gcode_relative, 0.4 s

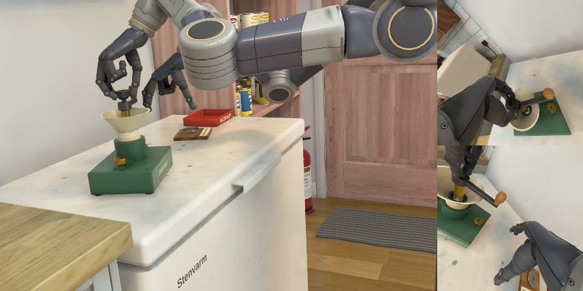R 573 -151 985, 0 0 -100, 100 0 0, 96, tips 15 -12 123, 24 105 124, 6 106 125, -10 40 66, -21 39 60. L 624 25 1056, 0 0 -100, -94 -33 0, 25, tips 15 -27 124, 23 -67 126, 6 -66 126, -10 -40 59, -21 -40 54. Base. Camera 240 1001 1208, 18 -95 -27, -98 -16 -8

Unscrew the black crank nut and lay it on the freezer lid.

T1 G91 G1 X0.0 Y0.3 Z0.1
T2 G91 G1 X0.2 Y0.9 Z0.0 A-0.1 B-0.1 C0.2 S11.7
T2 M100 (thumb) -1.5 21.5 5.6
T2 M100 (index) 1.5 -11.9 2.9
T2 M100 (middle) 0.5 -11.5 3.7
T2 M100 (ring) 1.4 0.0 0.6
T2 M100 (little) -0.4 1.2 0.3
